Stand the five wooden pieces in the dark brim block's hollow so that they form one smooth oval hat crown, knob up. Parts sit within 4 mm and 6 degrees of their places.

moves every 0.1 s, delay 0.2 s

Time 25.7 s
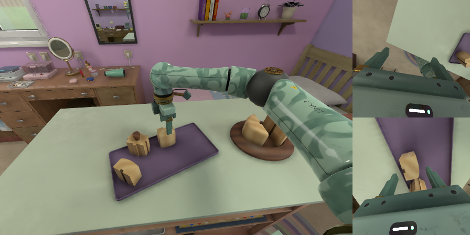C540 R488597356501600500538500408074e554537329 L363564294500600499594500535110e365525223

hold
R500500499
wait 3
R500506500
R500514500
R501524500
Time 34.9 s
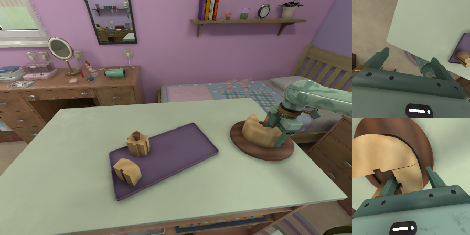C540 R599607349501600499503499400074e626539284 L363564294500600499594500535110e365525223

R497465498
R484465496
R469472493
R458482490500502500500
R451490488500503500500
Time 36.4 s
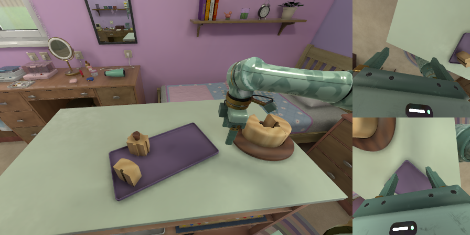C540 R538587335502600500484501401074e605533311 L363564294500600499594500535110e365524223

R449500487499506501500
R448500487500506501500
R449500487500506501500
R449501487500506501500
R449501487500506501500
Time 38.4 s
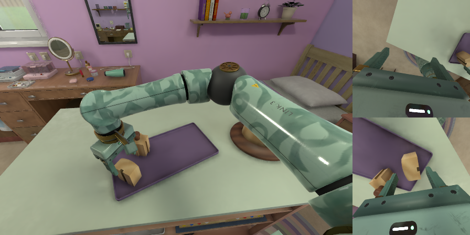C540 R457598315502600500456501410074e526532324 L363564294500600499594500535110e365525223

hold
R500500500
R500506500501501501500
R500514500
R501523501
R501528501
R500525500
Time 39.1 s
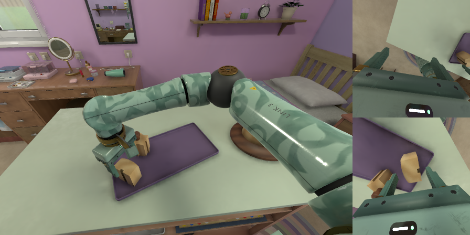C540 R457604316501600501455501410074e526536324 L363564294500600499594500535110e365525223

R500518500
R500511499
R500506499
R500503500
hold
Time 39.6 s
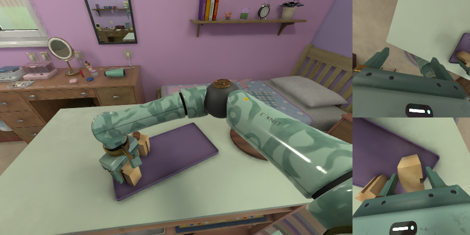C540 R457613315501600501455501410074e526542323 L363564294500600499594500535110e365525223

hold
hold
R501499500500500501460
R501499500500500501460
R500499499500500500460
R500499499500500500490
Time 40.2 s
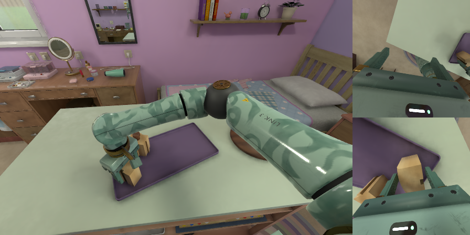C540 R457613316500600501455501410049e526542324 L363564294500600499594500535110e366525223

R500499499500500500490
R500499500500500500490
R500495500
R501488500
R502477500
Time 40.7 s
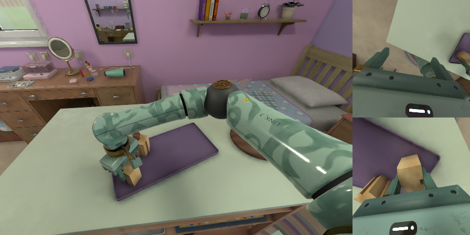C540 R456612316500600501456501410049e526542323 L363564294500600499594500535110e365525223

R503464500
R511458504
R524458510500499500500
R536464514500498500500
R545472518500497499500e544486508
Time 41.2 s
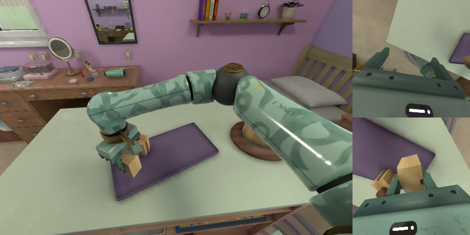C540 R462595318500600501456501410049e533530326 L363564294500600499594500535110e366525223

R548481520500496499500
R550486521500495499500
R551489521499494499500
R553491522499494499500
R552493521500494499500
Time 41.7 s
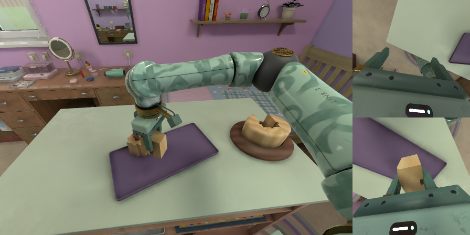C540 R487585328500600501464501407049e558526328 L363565294500600499594500535110e366525223

R552495521500494500500
R553496522500494500500
R553498522500494499500
R552499521500494499500
R553499521500494499500
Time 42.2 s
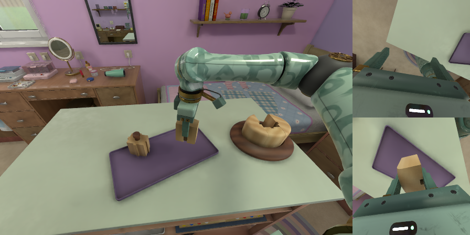C540 R514582340500600500474500403049e584528323 L363565294500600499594500535110e365525223

R552500521500494499500
R552500522501494499500
R552500522501495500500
R552500521500495500500
R552500521500494499500
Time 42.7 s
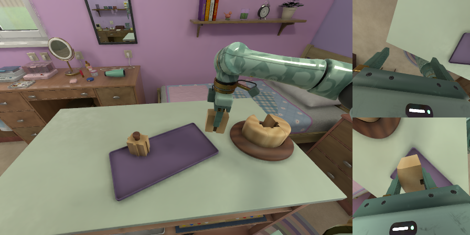C540 R542582351500600500485500401049e603532313 L363565294500600499594500535110e365525223

R552499521500494499500
R552499521500494500500
R551500521501494500500
R551500522501495499500
R551500521501496499500
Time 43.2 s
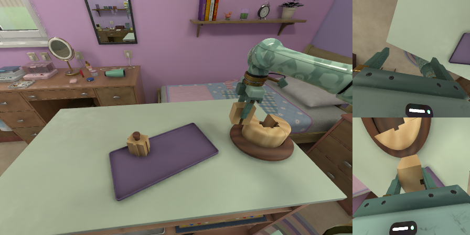C540 R569582362499600500496500400049e612535305 L363565294500600499594500535110e365525223

R550499521501497499500
R549499520500498499500
R541501517500498500500
R528504512
R516506507501500499500
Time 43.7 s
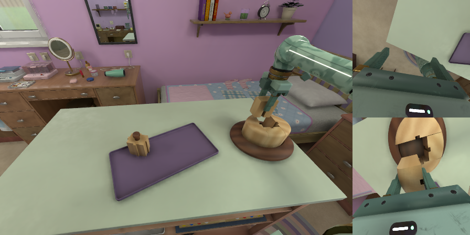C540 R595583373500600499502499400049e612536304 L363565294500600499594500535110e365525223

R506506503
R500504501
hold
hold
hold
